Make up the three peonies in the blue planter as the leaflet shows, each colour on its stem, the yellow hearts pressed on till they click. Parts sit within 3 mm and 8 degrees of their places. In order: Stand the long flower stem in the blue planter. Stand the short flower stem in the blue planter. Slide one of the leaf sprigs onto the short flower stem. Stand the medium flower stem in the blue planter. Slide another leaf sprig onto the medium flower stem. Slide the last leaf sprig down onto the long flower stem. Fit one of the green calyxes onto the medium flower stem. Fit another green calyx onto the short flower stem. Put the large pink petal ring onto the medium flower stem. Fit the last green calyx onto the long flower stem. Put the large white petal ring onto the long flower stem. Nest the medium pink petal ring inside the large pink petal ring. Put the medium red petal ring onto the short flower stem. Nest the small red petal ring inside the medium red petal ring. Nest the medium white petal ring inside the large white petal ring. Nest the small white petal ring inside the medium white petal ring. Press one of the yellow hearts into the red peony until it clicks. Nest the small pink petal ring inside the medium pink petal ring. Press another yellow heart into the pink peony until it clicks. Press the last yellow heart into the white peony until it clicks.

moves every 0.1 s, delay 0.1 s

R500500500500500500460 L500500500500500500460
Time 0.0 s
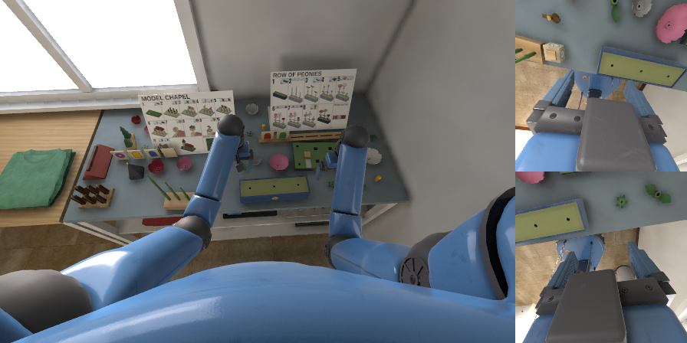C561 R570683348500600500600500509094e557649273 L481683358500600500600500509094e458641283

R493501499501498501460 L495503496499500499460
R483503497503494501460 L488509489498500498460
R469505496505489502500 L478518479496501496500
R454507495508484504460 L468525470494501494460
R444508495509481506461 L464528462493502491460
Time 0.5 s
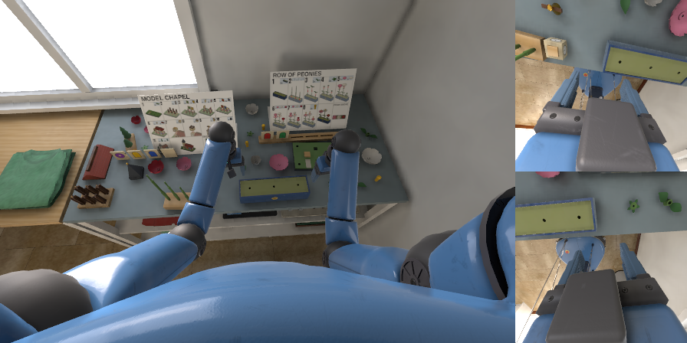C561 R560685347497600506598502521060e555650269 L474689351505600495600496508070e455644278

R440509495509479507500 L465528457494502489465
R439509496510478507500 L468526454495502488500
R439510497510477508500 L471524451496503487500
R439510497508478509500 L476522449497504485500
R439510497508479510500 L479520447499504483500
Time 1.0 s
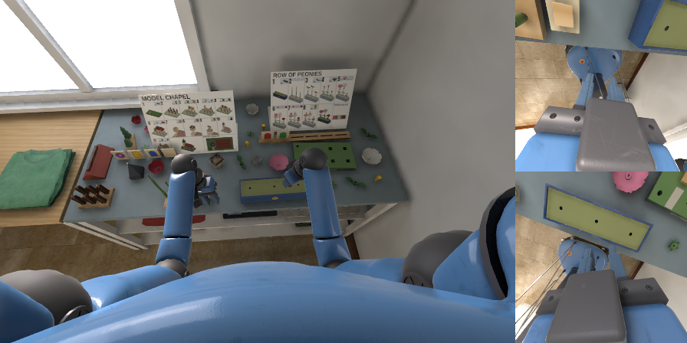C561 R527691345479596518580506559028e552652258 L456704326527595485596473505028e446651258

R438511497508479510500 L483516448504504480500
R438511497507480510500 L487512452509505478500
R438511497506481510500 L490509463514507480500
R439511497506482510500 L490506477518507482500
R439511498506484510500 L486505491521508486500
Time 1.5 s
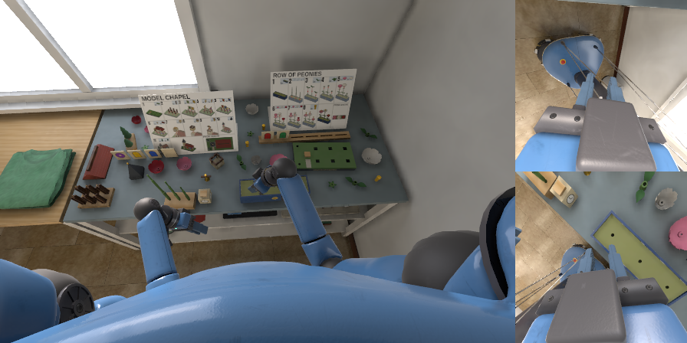C561 R493697344456588518551508585028e550652259 L448711302560580495579440487028e449652236

R439512498506485509500 L481505503524508490500
R439512498506485509500 L473505512525509495500
R439511497505486509500 L465504518525510498500
R440511497504488508500 L457503524525511501500
R441510498504490508500 L451502529525512504500
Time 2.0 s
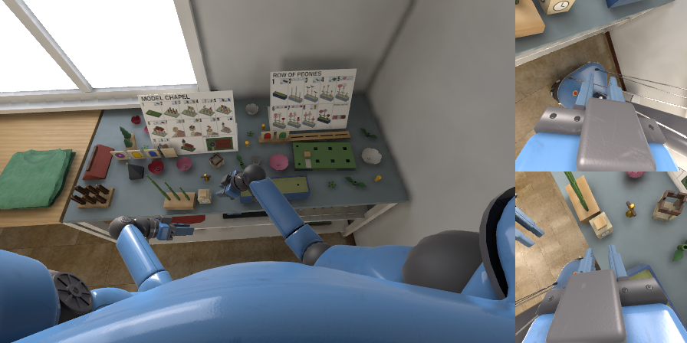C561 R459704341438578512524505597028e542650268 L433713307572567518565445447028e447652240

R447509498504492507500 L448500531523513507500
R456507498504493505500 L447497533521513509500
R467505499503495503500 L448493534519513510500
R478504501502498502500 L451491535517513510500
R489502501 L461491534514512509500
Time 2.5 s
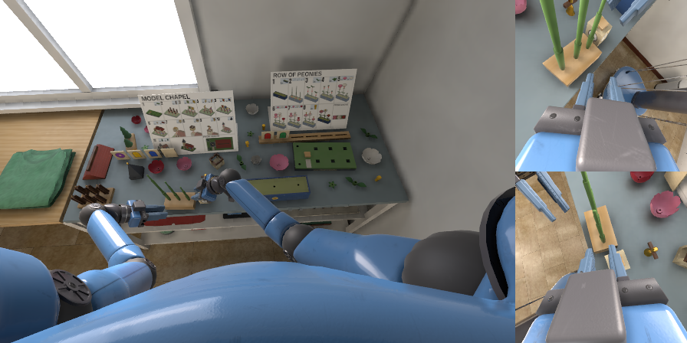C561 R435708340430571508511500599028e529644278 L405712325568567528552482417028e426648258

L474493531510510508500
L488498523507507507500
L500503515504504504500
L504504507
R500500500 L502501503
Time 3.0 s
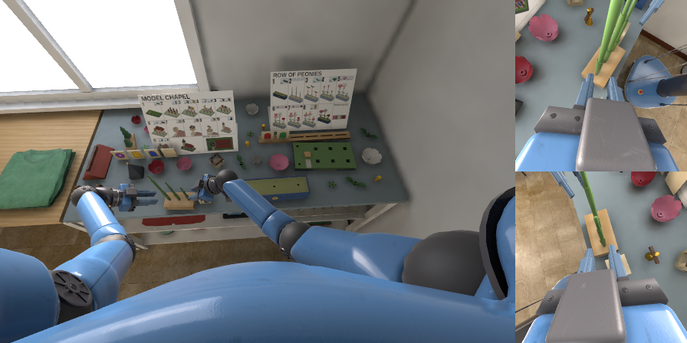C561 R433709340430571508511500599028e527643280 L396711338565570528540500408028e413641271

hold
L500500499
hold
R495503501 L504503502
R488508503 L510508507
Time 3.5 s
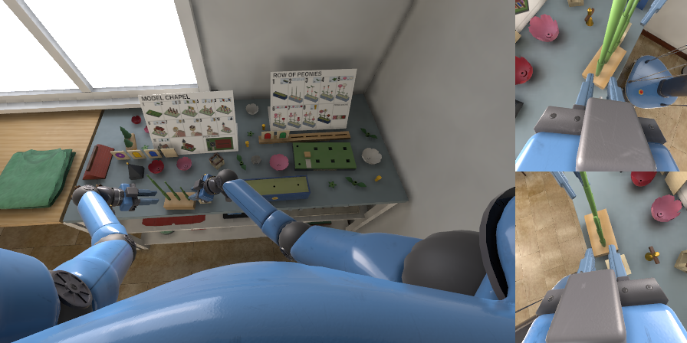C561 R433709341430571508512500599028e527643280 L396711338565570529540500409028e413641271

R482511504500499500500 L515512510
R478511505 L518512511
R479509504 L517509510
R484505502 L514505507
R491501501 L509502503
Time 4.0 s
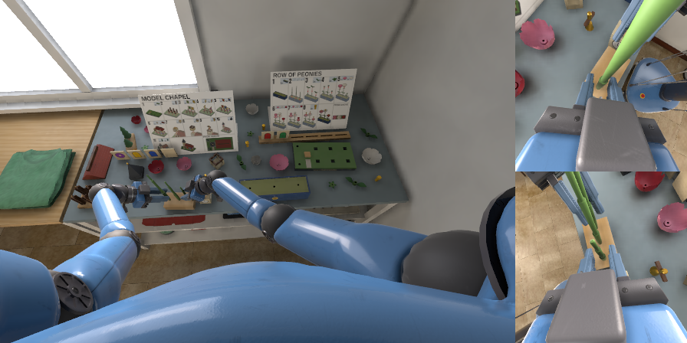C561 R423714342430571508511500599028e515635288 L405717343565570528540500408028e416640273

hold
hold
R500500499500500500472 L500499500500500500472
R500500500
hold
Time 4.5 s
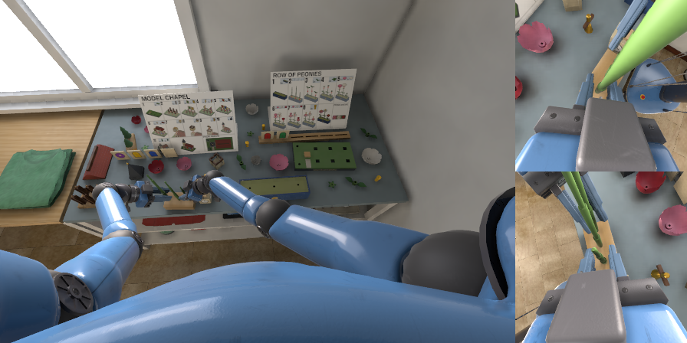C561 R421715343430571508511500599028e512632291 L406717344565570529540500409028e416641274

hold
hold
hold
hold
hold
R500489500 L500489500
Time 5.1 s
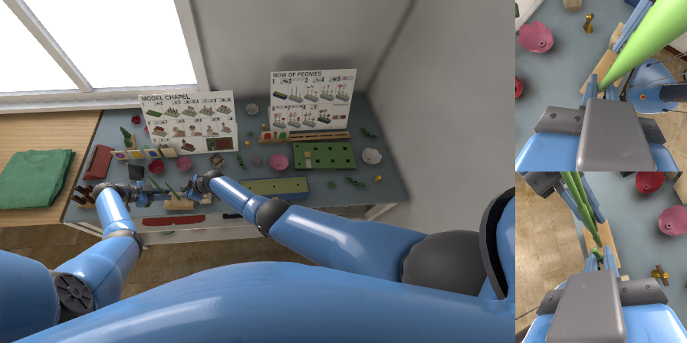C561 R421714343430571508511500599012e512632291 L406717344565570528540500409016e416641274

R500477500 L500478500
R503468500499501500500 L500475500500500501500
R509463501498502500500 L499475501499499501500
R523464505497504500500 L496470507495497504500
R537469509495506500500 L496463515492494507500
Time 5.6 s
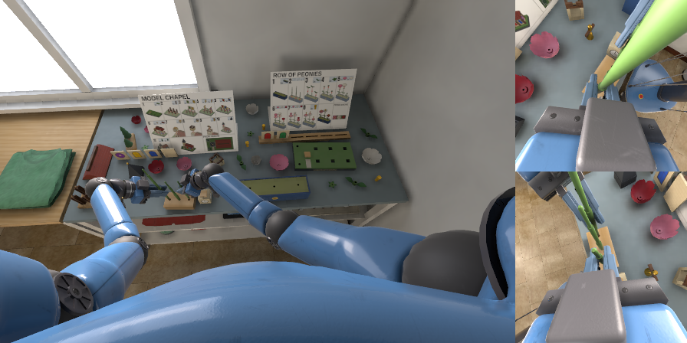C561 R423701343430571508512501599012e519638285 L406707344564572528541500409016e420643270

R549476512493507501500 L504459522490491509500
R557483514492508502500 L515461526490488509500
R561489513493508502500 L531467529493487508500
R562492511495507501500 L544474529496488507500
R562494510496507501500 L552482526499490505500
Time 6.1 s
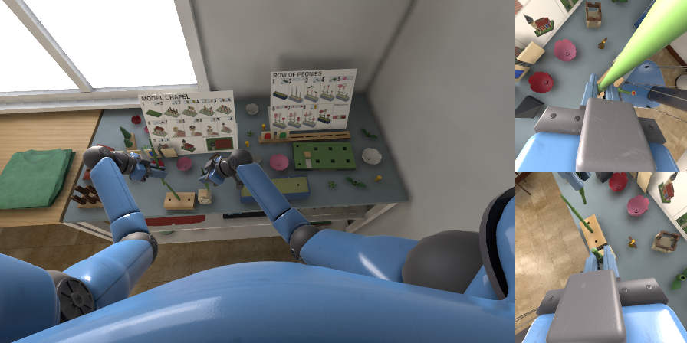C561 R450689349430571509526513596012e536646277 L412687356546585526558493419016e426644273

R562496510497507502500 L556489523502492502500
R562499509498507502500 L559495519504495500500
R562500508500507501500 L560499516504497499500
R563502507502507501500 L562502512504498497500
R563503506503507500500 L563505507504500496500
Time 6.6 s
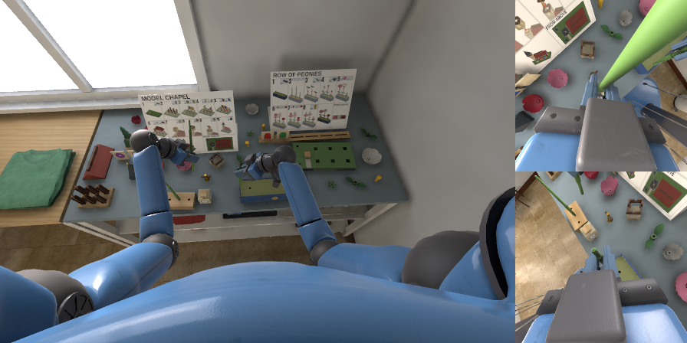C561 R484687355430570516538517591012e548650269 L443681369538586534568498427016e439646273

R563505505504508499500 L563507503505501496500
R563507504504508498500 L563508500505502496500
R564510502505508497500 L563510495504503496500
R562512501506508496500 L562511492504503496500
R554513501506507496500 L561514488504504495500
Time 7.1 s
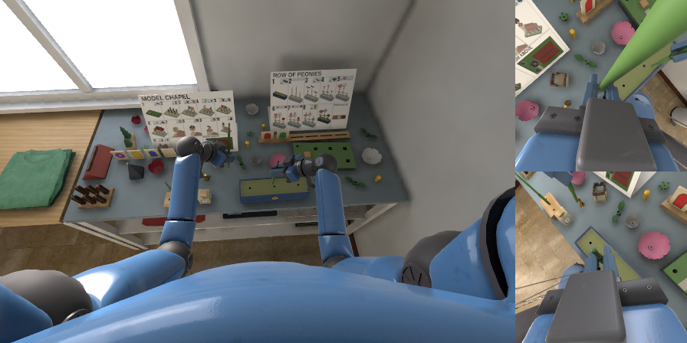C561 R519690357435569531551510585012e554652259 L478685370544581539567499426016e447648268

R544513500505505495500 L560515484504505495500
R531512500503504496500 L558516480504506495500
R519510501 L555518478503506496500
R508506500501501499500 L547517479503505496500
R502502500 L538515481503505497500
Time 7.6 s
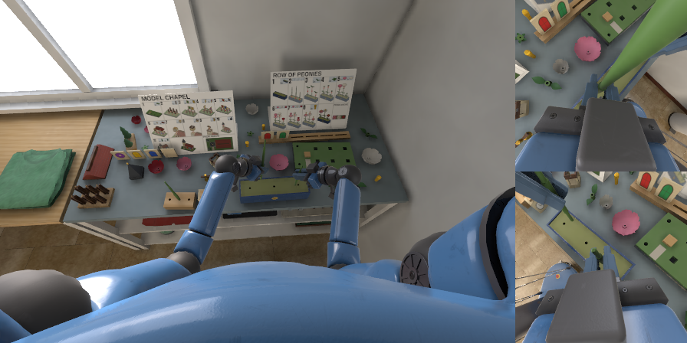C561 R540696357442570541559501581012e554652255 L511693361554574540560500420016e453650262

L525513485502504498500
L514510490
L506506495500501499500
hold
hold
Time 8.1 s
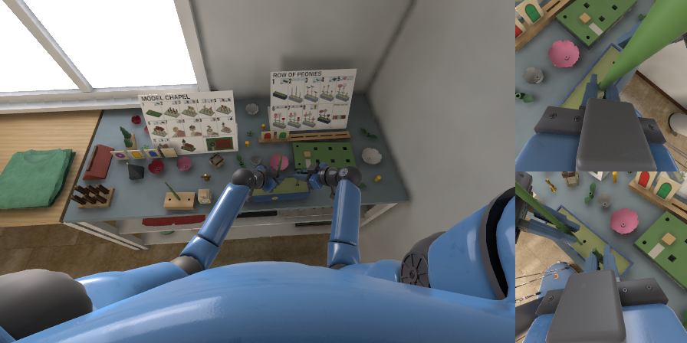C561 R541697357443570542559500581012e554652255 L524699354559571539556500417016e455650259

hold
R506502504 L497502506
R510504507 L495504511
R508507506 L496506508
R504509503 L498508503
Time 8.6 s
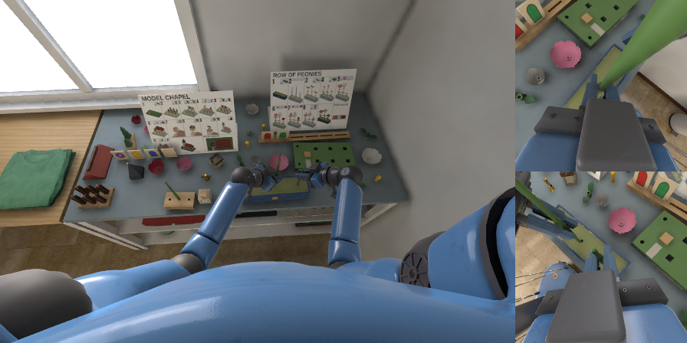C561 R543698359443570542559500581012e555652257 L523700357559571539556500417016e455649262

R501508501 L499507501
R500505500 L500506500
R500503499
hold
L500500500
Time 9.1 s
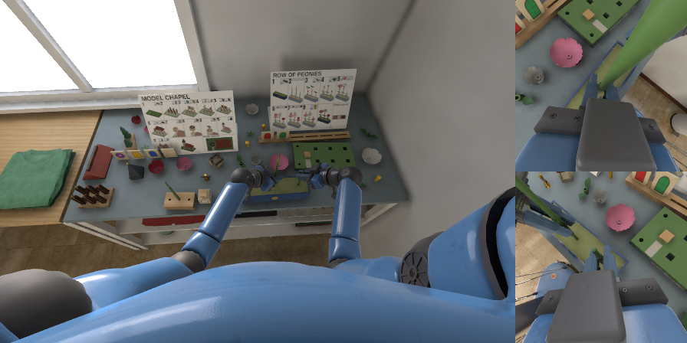C561 R544701359443570542559500581012e555652258 L522704358559571539556500417016e455649263

hold
R499501500 L500501499
R499507500 L500507499
R499513501 L500513500
R499514501 L500514500
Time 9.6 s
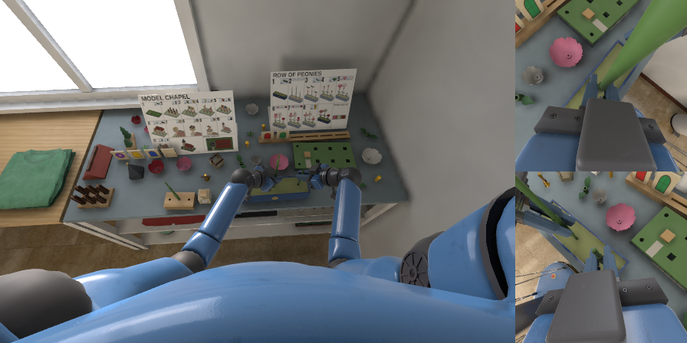C561 R544703359443570542559500581012e555652258 L522706357559571539556500417016e455649263

R499511501500500499518 L499512500500500500514
R499506500
hold
hold
L500501500
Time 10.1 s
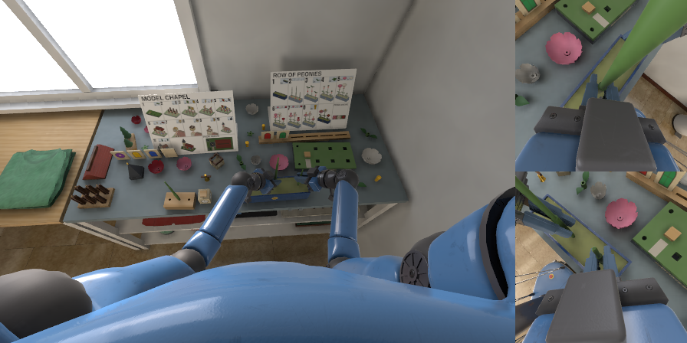C561 R543708360443571542559499581012e556652259 L522710357559571539556500417019e456649264

hold
hold
hold
hold
hold
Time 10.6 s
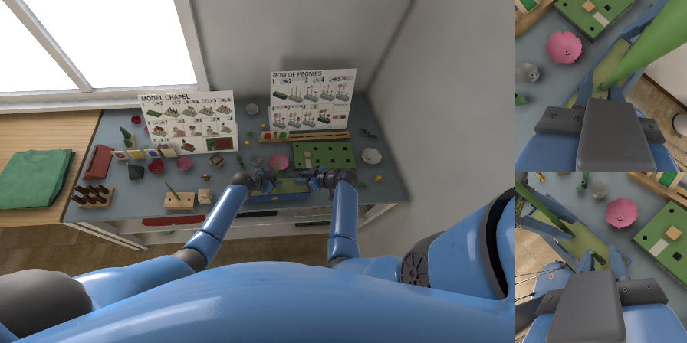C561 R543708359443571542559499581030e555652259 L522711357559571539556500417030e456649264

hold
hold
R502499499 L499499499
R508495495 L492495494
R514491489500500501504 L484490489500500500497
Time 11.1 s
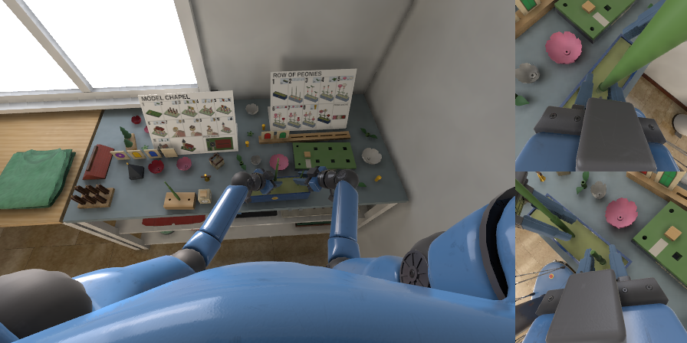C561 R544708359443571542559499581030e556652259 L522710357559571539556500417030e456649263

R519485485 L478483485
R521479484499500500500 L472478483
R515473488498499498500 L462475484500498500500
R506468495496499497500 L452475487499496500500
R492462505492499495500 L445478489498494500500
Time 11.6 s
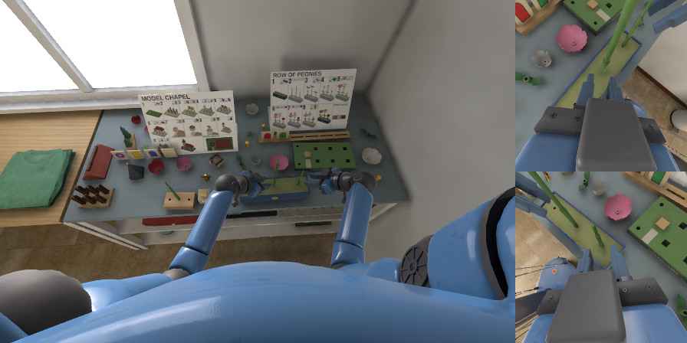C561 R553698353443572541559500581034e555652255 L508701350558571540557500418027e449652251

R480459515489500492500 L442481490497493500500
R469462522488504490500 L441485489497492500500
R462468527488507490500 L441487489497492499500
R457476530491510491500 L440488488497491498500
R454482532494512492500 L440489488498490498500
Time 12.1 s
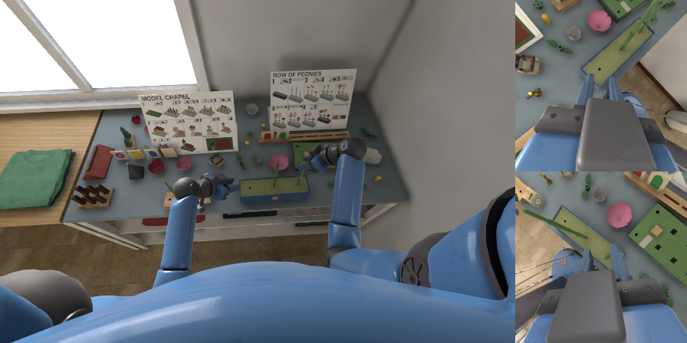C561 R541678361457586528563506577034e556650268 L476690343553572544567496426027e446652237

R452489531496513493500 L440490488499489498500
R451493531498513495500 L439490489500489498500
R449498530500512497500 L439490490500489499500
R448503529502510498500 L438490492501489500500
R447508527503509499500 L438490493502489501500
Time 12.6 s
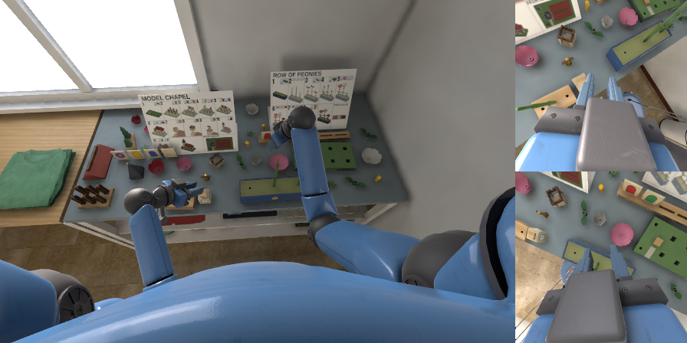C561 R514673378475592530580503559034e545644287 L443684337546571553580492441027e450652234

R446512524504508500500 L439491493502489503500
R447517521504507501500 L446494493502491504500
R451522517504505502500 L455497494502493504500
R461527512504503502500 L469501496501495503500
R473529507503502502500 L482503498500497503500
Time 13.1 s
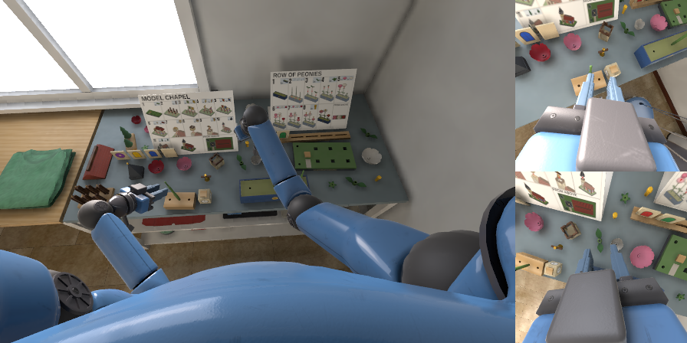C561 R485680391480590538588499547034e531637297 L413680332533570563589498455027e449652239

R486524504502501502500 L492503499
R496517502
R501510500
hold
hold
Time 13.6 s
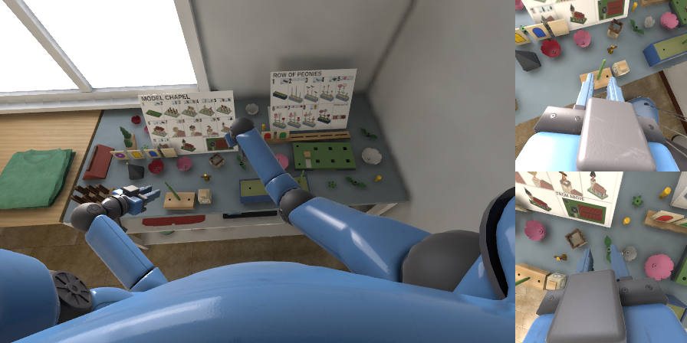C561 R476691393479589541589500546034e527634299 L408681332530571564591500458027e447652240

hold
hold
R500504500e500504499 L500503500e500504500
R500510500e500511499 L500509500e500510500
R500516500e500518499 L500516500e500517500
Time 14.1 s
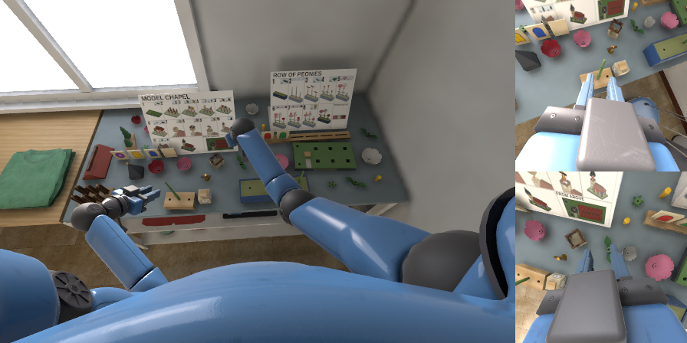C561 R477692393479588542589500546034e527634299 L408681332530571564591500458027e448652240

R500521500e500521499 L500522500e500520500
R500526500e500521500 L500527500e501521499
R500525500e500521500 L500525500e501520499
R500521500e500521500 L500521500e500520500
R500519499e500521499 L500519500e500520500
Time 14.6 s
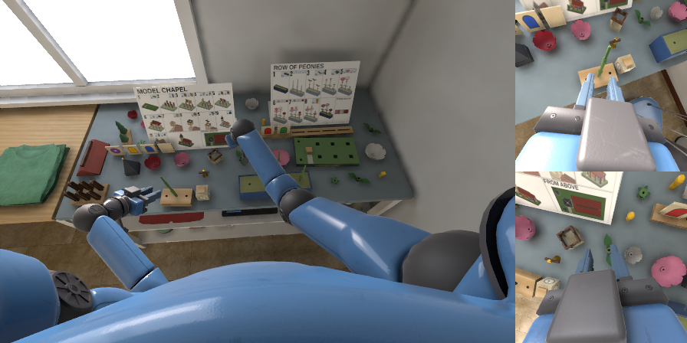C561 R477693393479588542589500546034e527634299 L408683332530571564591500458027e448652240

R500519499e500521499 L500518500e500520500
R500520500e500520500 L500519500e500520500
R500520500e500520500 L500520500e500520500
R500519500e500520500 L500519500e500520500
R501520500e500521500 L500520500e500520500
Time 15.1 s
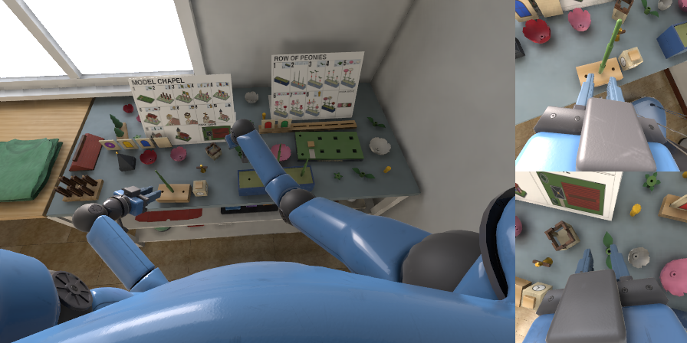C561 R476693393479588542589500546034e527634299 L408683332530571564591500458027e448652240

R501518500e501521499 L500518500e500520500
R500513500e501521499 L500513499e500520500
hold
R500501500 L500501500
hold
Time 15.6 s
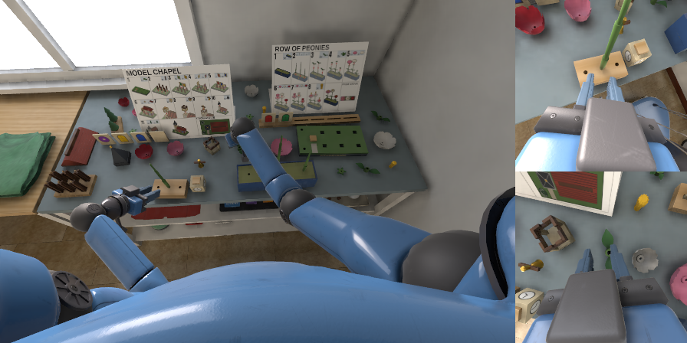C561 R477691393479588542589500546034e527634299 L408681332530571564591500458027e448652240

hold
hold
R505499501500501500500 L503500504
R509499503500502500500 L506500507500501500500
R509500503 L506500507500502500500
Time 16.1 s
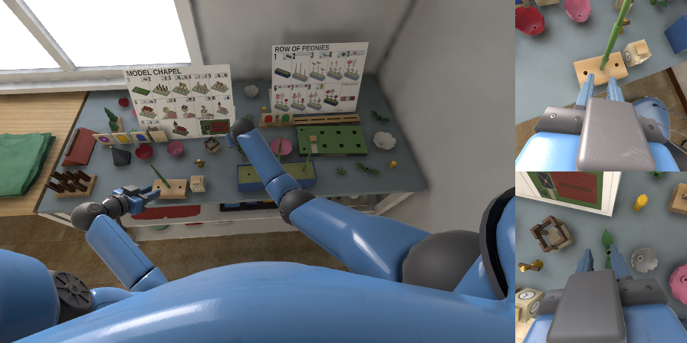C561 R477691393479588542589500545034e528634299 L408681333530571564591500458027e447652240

R507501502500501500500 L505500505
R504501501 L503500503
hold
R500499500
hold
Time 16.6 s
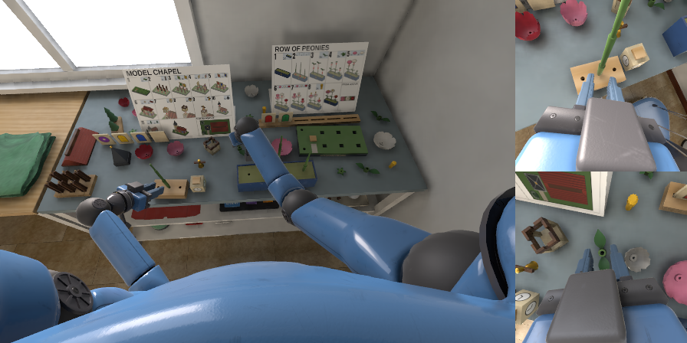C561 R480692394480588542590500544034e529635299 L410681335531571563590500456027e447652241

hold
L500500500
R500504500 L501503504
R500511499 L504508510
R501516498 L507511515
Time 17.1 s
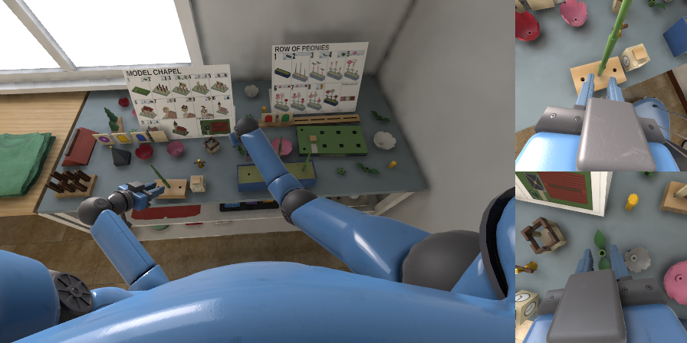C561 R480693395480588542590500544034e529635299 L411682337531571563590500456027e446652241

R501518498 L508512519
R500517499 L508509518
R500514500 L507505514
R500509500 L504502509
hold
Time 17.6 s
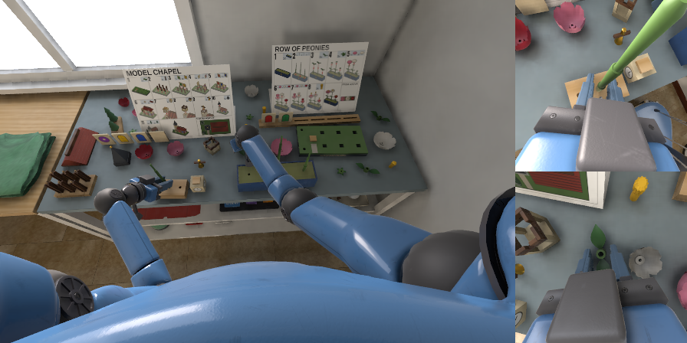C561 R481702394480589542590500544034e528634299 L415687345531571563590500456027e444652244

hold
R500500500500500500466 L500499500501500500473
hold
hold
hold
